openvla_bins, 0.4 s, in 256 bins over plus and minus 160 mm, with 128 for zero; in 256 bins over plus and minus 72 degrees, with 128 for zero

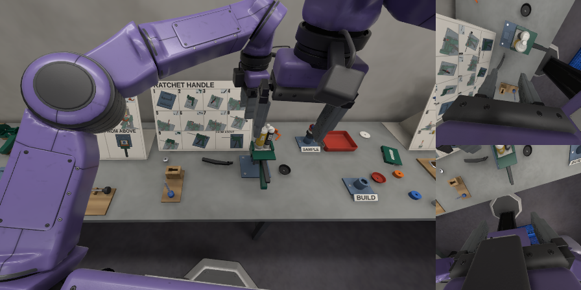R 122 -26 291, 0 65 76, 100 7 -6, 94. L 85 -105 483, 0 65 76, 13 75 -65, 46. Base. Camera 607, 0 -65 -76

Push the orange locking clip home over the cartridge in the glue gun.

128 128 128 128 128 128 255 127 128 128 128 128 128 124 128 128 150
